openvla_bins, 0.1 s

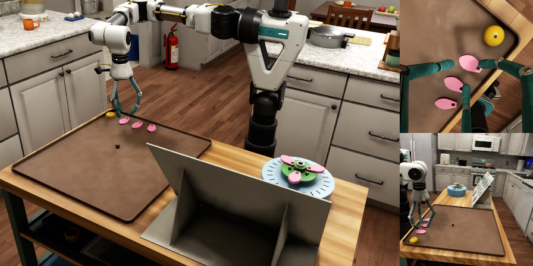R -293 -83 1458, -4 86 50, 40 -45 80, 47, tips 0 -30 199, 26 15 199, -26 15 200. Base. Camera 728, 5 -86 -50

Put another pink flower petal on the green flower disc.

128 128 128 128 128 128 69 128 128 128 128 128 128 128 128 128 128 128 128
